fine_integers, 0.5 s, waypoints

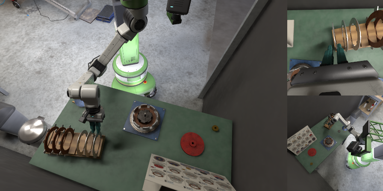R 823 -332 170, 48 -17 -86, -33 -94 0, 16. Base. Camera 1136 -158 970, -49 13 -86, 24 97 1
82253,-33236,17047,29065,-4969,7943,1602,0,0,0

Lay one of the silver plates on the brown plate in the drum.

83681,-33747,14199,29058,-4955,7957,1602,-4,-3,-1
